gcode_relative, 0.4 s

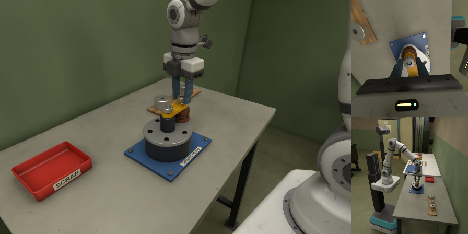R 486 1 158, 1 -1 -100, -100 -4 -1, 36. Base. Camera 73 395 432, 64 -57 -52, -66 -75 2

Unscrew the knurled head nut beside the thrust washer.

G91 G1 X0.0 Y-0.1 Z0.0 A0.6 B0.2 C-50.4 S36.3
